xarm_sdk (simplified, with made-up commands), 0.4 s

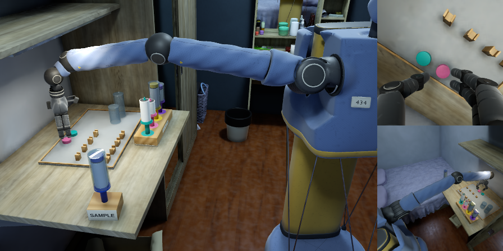R -93 -1264 925, -2 -4 -100, 93 37 -4, 47, tips 0 -35 177, 15 34 178, -15 34 178. Base. Camera 1242 -714 1658, -88 1 -48, 3 100 -2
arm.set_servo_cartesian([-93.0, -1263.5, 925.4, -178.0, 1.6, 111.8])
arm.set_gripper_position(262)
arm.move_thumb(0.0, -35.4, 176.6)
arm.move_index(15.2, 33.9, 178.4)
arm.move_middle(-15.2, 34.4, 177.9)
base.move(0.0, 0.0, 0.0)

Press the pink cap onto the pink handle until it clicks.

arm.set_servo_cartesian([-90.2, -1262.0, 896.5, -177.6, 1.5, 111.8])
arm.set_gripper_position(263)
arm.move_thumb(0.0, -34.7, 176.5)
arm.move_index(15.2, 33.4, 178.4)
arm.move_middle(-15.2, 33.8, 177.9)
